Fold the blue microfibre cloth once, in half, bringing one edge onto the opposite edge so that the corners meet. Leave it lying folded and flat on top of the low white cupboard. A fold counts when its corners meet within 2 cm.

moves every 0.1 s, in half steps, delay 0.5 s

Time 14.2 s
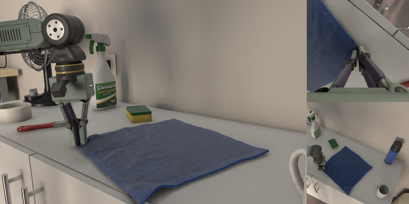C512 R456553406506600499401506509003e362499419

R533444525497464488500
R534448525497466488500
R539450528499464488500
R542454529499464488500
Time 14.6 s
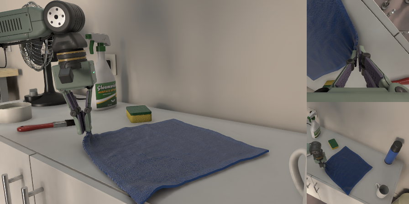C512 R459544409512599499401512492003e363495419

R542462531497466488500
R545466535497466488500
R545474535497464488500
R547482534499464488500
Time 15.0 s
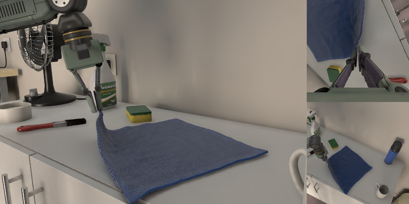C512 R467533414520598501408519467003e366490417

R547488536499466488500
R547494536499466488500
R549500534499464486500
R549506534499464486500
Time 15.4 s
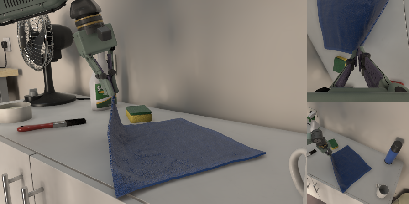C512 R476526421527596505420525445003e371487415

R549514534497466488500
R547520534497466488500
R545526533499466488500
R542532529499466488500
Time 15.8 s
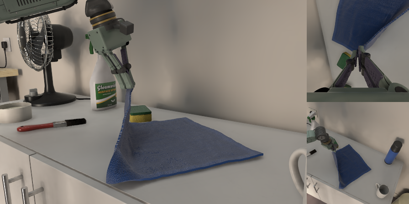C512 R486524428532594511439530427003e378487412

R534528523500472490500
R524522517498480492500
R512512509499488496500
R505506503
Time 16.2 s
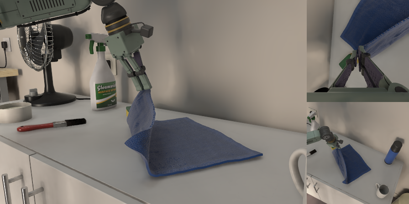C512 R495528435536591517461532414003e386489409

R502502501502498500500
R500500502
hold
hold
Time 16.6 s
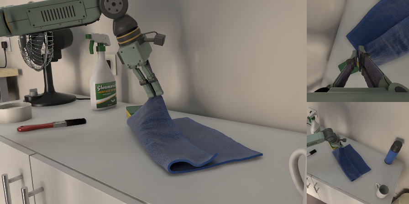C512 R501532439538590522476533409003e390492407

R502502501
R512506507505502495500
R526514516510504491500
R539522526516506488500
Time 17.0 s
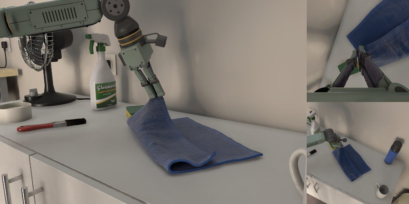C512 R501533439538590523477533409003e390492407

R550528531519508485500
R555532534523510482500
R555536534521508483500
R546542530516506488500
R536544522
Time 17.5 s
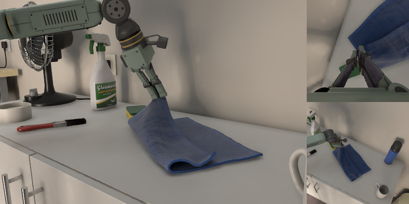C512 R504534441542587526476538411003e392494406

R524538517
R517530510
R507516504
R503508503
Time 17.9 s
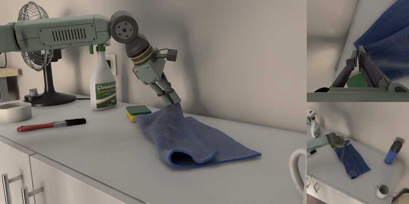C512 R515541448552578534476552418003e397501404

hold
hold
hold
hold
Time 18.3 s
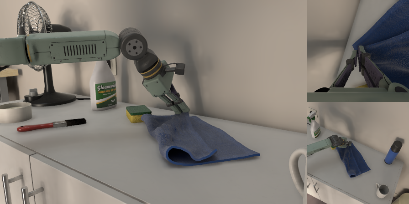C512 R520549451553577536476554419003e401505400

R500486498
R498470499
R498454499
R498446499500498500500
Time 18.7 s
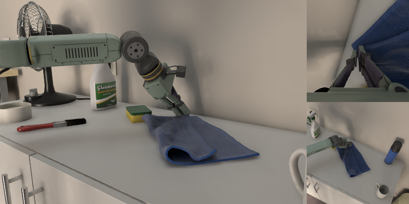C512 R520549452553577536476554419003e402505400

R500440502
R505442503
R510454506503500497500
R514466507505500495500
R510482506505500495500
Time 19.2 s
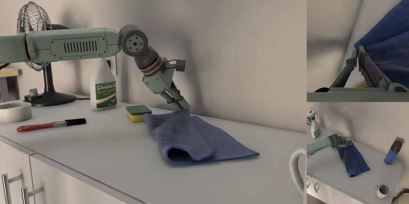C512 R520543451553577536476554419003e401501400

R507490503
hold
R500498500
hold
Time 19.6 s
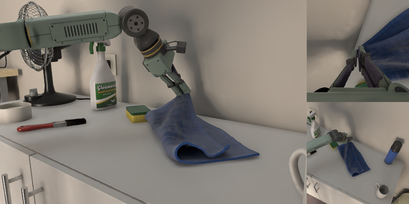C512 R521532452554576537477555420003e404497397

hold
hold
R505516503510506498500
R509532504517512494500
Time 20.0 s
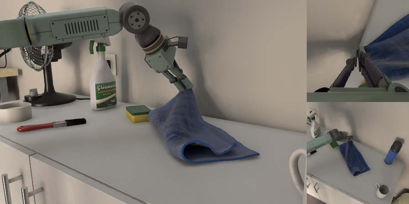C512 R522530452555574538478557421003e404496397

R513548503519514494500
R513552503515512494500
R513554503
R510556506
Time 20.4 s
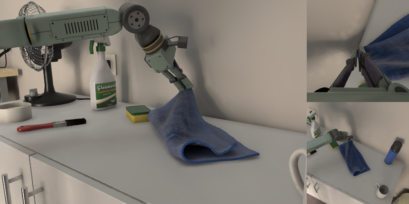C512 R522531453556573539478558422003e404497398

R508548506
R505540505
R503524503
R500512502
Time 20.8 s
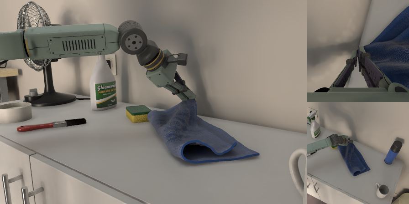C512 R525541453562567542474567430003e401503401

hold
hold
hold
R500498500500502500523
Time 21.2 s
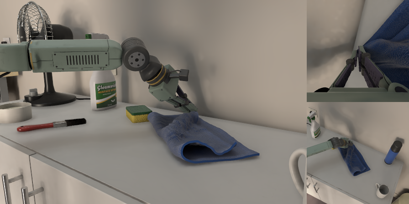C512 R526549454562567541474567430003e402507400

R500496500
R500490500
R500482498
R497466495
R493454487498498500500
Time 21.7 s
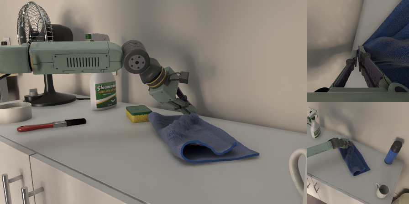C512 R526550455562567541474567430003e402507400

R492450473490494500500
R489458460479488499500
R487468454473482498500
R489476451471480499500
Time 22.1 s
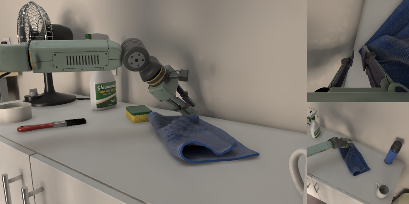C512 R526547454562567541474567431026e402506400

R494484448469482499500
R500492447469482499540
R507504449469482499540
R514512447471480499540
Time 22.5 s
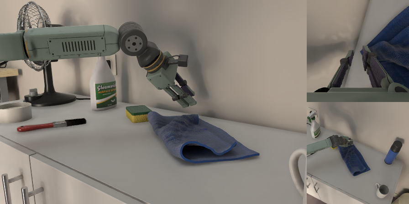C512 R523538448560570538478560423026e399500402

R519516448471480499540
R520516444469482497540
R519516448469482497540
R518518446469480499540
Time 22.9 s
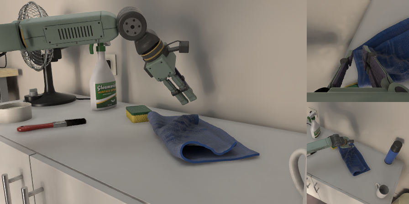C512 R523535438556577530490543410027e401498400

R521516448471482499540
R517514451473484498540
R514512462477486499540
R510508473485490499500
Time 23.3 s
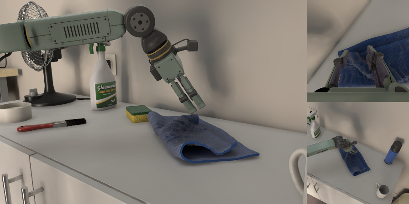C512 R526538427554582520503522402058e406499396

R507504484491494498500
R503502493
hold
hold
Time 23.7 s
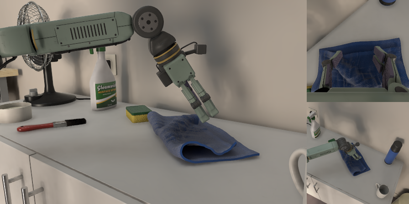C512 R530541416553584510516502401094e410501392

hold
R500510502
R500522502
R500536500
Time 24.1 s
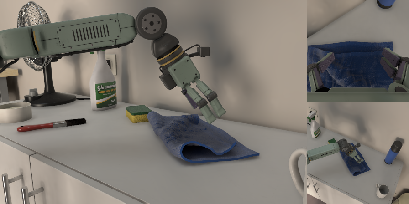C512 R531542413553584507520496402120e410502392

R498540500498500500500
R498538500
R500528502
R500516500
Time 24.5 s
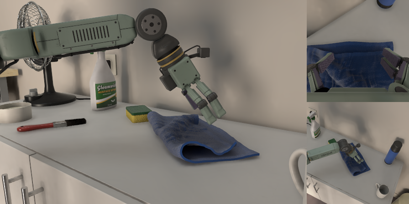C512 R531544414553584507520496402120e410503392

hold
hold
R500500500
R500504500
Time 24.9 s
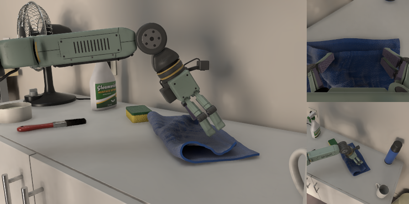C512 R531551414553585507520495402120e410506393

R500510500
R500514500
R500512500
R500512500
R500512500
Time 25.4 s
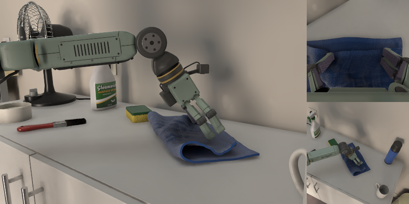C512 R531552414553585507520495402120e410507393

R500514500
R500514500
R500498500
R500498500
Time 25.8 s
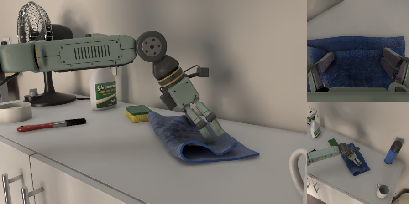C512 R531554414553585507520495402120e410508393

hold
hold
hold
hold
